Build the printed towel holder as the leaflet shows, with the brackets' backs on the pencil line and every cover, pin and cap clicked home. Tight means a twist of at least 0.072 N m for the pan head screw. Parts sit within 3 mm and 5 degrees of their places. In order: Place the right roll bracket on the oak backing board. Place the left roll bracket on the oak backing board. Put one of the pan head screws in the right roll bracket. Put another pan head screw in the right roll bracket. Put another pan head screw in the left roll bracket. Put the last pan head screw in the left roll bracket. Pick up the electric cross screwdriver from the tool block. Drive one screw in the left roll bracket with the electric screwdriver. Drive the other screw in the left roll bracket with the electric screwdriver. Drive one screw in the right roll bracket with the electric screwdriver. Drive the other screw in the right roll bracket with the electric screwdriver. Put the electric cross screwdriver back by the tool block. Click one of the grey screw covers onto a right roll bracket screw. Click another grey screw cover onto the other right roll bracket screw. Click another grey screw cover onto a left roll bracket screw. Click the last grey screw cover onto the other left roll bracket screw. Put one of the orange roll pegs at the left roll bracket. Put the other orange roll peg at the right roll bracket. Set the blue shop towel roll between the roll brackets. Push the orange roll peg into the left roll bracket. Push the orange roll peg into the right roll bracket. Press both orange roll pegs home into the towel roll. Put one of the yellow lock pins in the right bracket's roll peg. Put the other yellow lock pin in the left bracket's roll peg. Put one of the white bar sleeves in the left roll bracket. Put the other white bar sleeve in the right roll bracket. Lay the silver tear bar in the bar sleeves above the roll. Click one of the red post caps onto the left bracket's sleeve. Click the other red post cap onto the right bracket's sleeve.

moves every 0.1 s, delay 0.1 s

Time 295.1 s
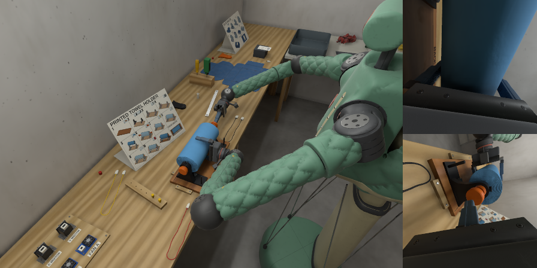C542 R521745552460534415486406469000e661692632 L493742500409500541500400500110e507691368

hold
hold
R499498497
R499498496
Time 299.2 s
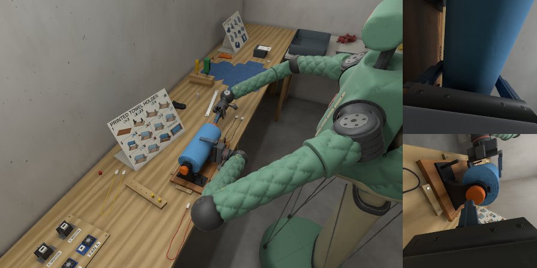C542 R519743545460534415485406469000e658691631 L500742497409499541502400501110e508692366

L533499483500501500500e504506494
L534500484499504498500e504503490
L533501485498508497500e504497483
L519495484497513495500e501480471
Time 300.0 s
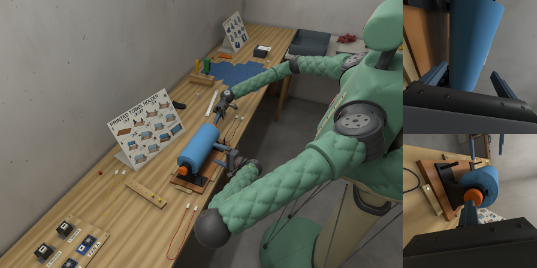C542 R519743545460534415485406469000e658691631 L515737483423511563493401509080e511675341

L480477478495518494460
L480479478494518495460
L479479478494518495460
L479480479494518495500
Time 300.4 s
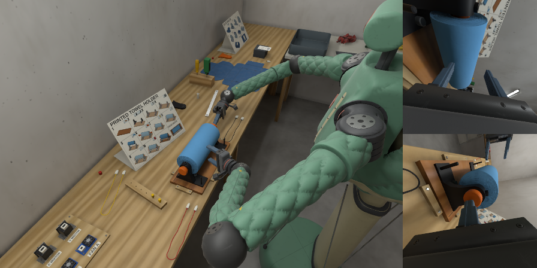C542 R519743545460534415485406469000e658691631 L507728473443522579489403519068e521655318

L477481478493518496460
L478483478493518497464
L478484478493518497500
L476485478492519497500
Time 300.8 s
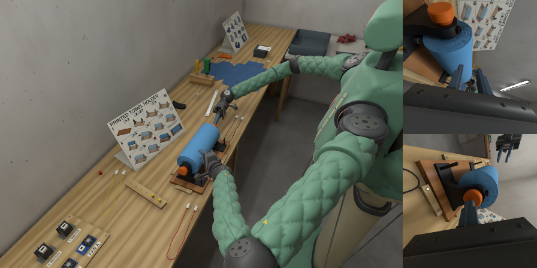C542 R519743545460534415485406469000e658691631 L497721464466533588490406531015e533645303

L475489478492518498500
L474494478492518498500
L474499478492518499500
L474506481492518499500
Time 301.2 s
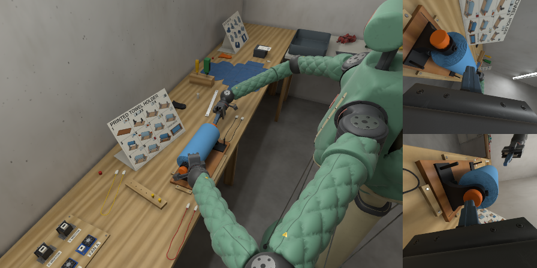C542 R519743545460534415485406469000e658691631 L485718455490544589497410544000e538647298

R501499501 L476515485492518500500
L482524492492518500500e474506525
L487531496492518501500
L493535501492517502500
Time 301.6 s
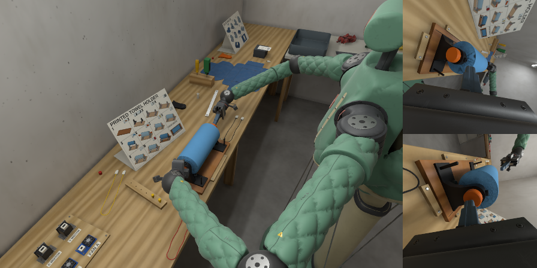C542 R519743545460534415485406469000e658691631 L476726449513554583509416553000e531649305

L498536502493516502500
L501530503494513502500
L503524504495511502500
L503516503496508502500
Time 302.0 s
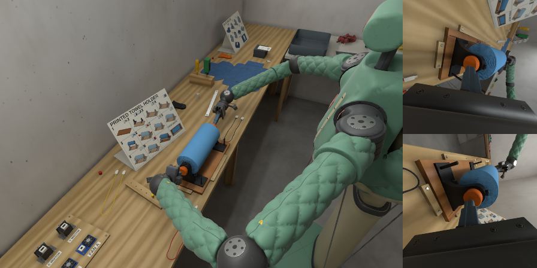C542 R519743545460534415485406469000e658691631 L474740450529561574523421557000e523653315

L503511503497505501500
L502505501
L502501501499501500500
hold
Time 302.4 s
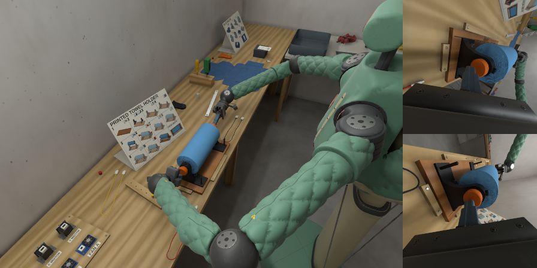C542 R519743545460534415485406469000e658691631 L474745450533564570527423558000e521654317

hold
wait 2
R502499501
R502499502 L502497502
R502499502
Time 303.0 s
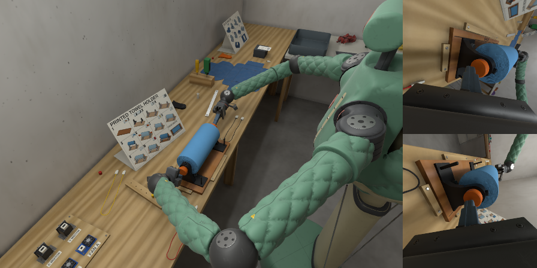C542 R519743545460534415485406469000e658691631 L474745451533564569528423558000e521654318

hold
hold
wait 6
R502500498 L502498503
R501502495 L503498506
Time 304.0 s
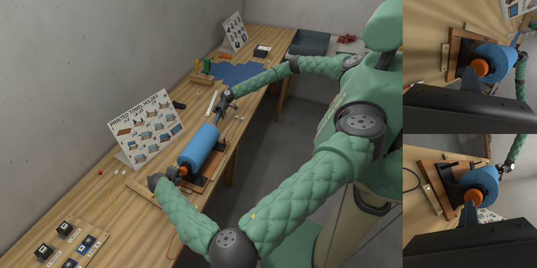C542 R519743545460534415485406469000e658691631 L475745451533564569528423558000e521654318

R501502494500499500500 L504498508
R501502495 L503498506
R501500496 L503498505
R500500495 L504498505
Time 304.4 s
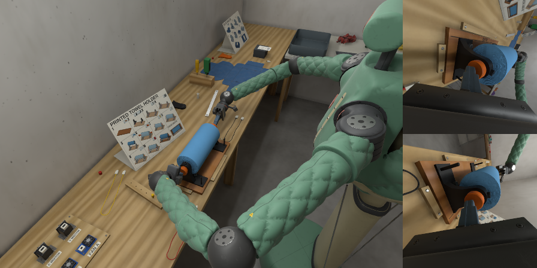C542 R519745542460534415485406469000e657692630 L475745454533564569528423558000e520655319

R499498495 L504498505
R499499495 L504498505e493501510
R499499495 L503498505e493501510
R499499496 L503498505e493501510
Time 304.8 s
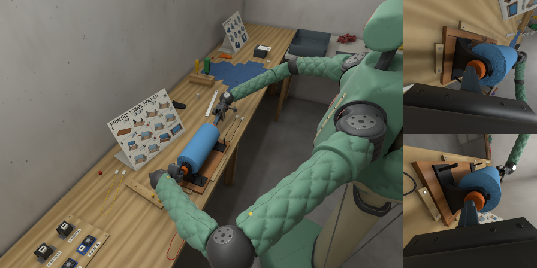C542 R518745540460534415485406469000e655693630 L476744456533564569528423558000e519654320

R499499497 L503499504
R500498497 L503498503
R500498498 L503498503
hold
hold
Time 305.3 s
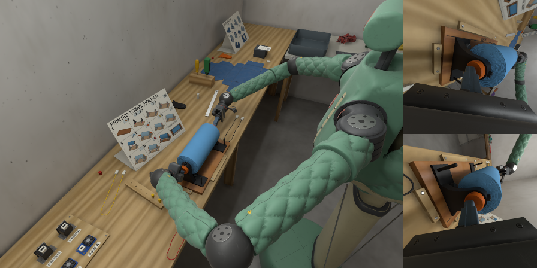C542 R518745540460535415485406469000e655693630 L477745456533564569528424558000e519654320

R504496507 L498496494
R509494516501500500500 L493493485499500500500
R513493524505500498500 L488493479494501500500
R515494528510500495500 L484495478489502500528
R515496532514500493500 L479497480484503501500
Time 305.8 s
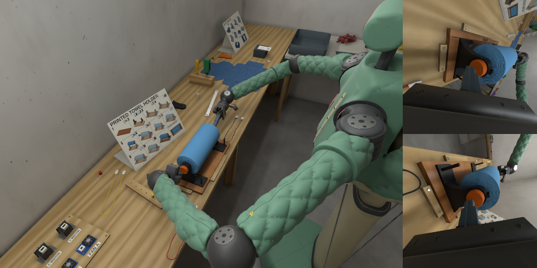C542 R521743547461539417483408464000e659686634 L473743450534568565528427562000e519651319

R515499534516500493500 L475497482481504501500
R516498535518500492500 L473497485480504501500
R517498535518500491500 L473498487480504501500e477485534
R517498535518500491500 L472499489480504502500e474485541
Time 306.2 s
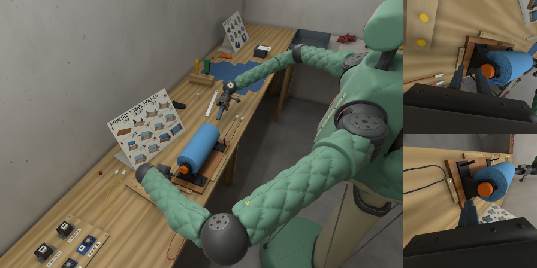C542 R527743560467562429474421444000e662670639 L462743443536583544532445577028e513645328

R518499535518500492500 L472500490480504502500
R517499535518500492500 L472503492480504502500
R516500533517500492500 L474508493480504503500
R513498528515499493500 L475512494480504503500
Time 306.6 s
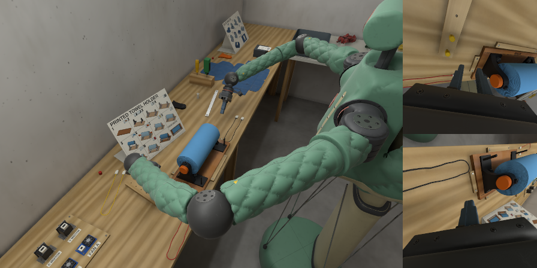C542 R534743575475581447465441427000e664659641 L450744439535592517538469587028e504640343

R511498523512499494500e491488501 L479516494482504503500
R509499516509500496500e493490501 L484516495484503503500
R506498510505500498500 L490514496487503503500
R504498504503500499500 L495509497491502502500
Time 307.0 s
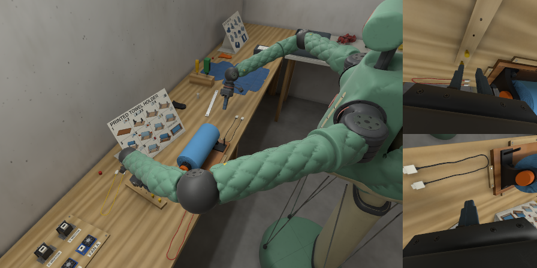C542 R538743584481590461462456419000e664654642 L441751437532594493543493590028e499640357

L498506497494501501500
R501498499
hold
L501499499
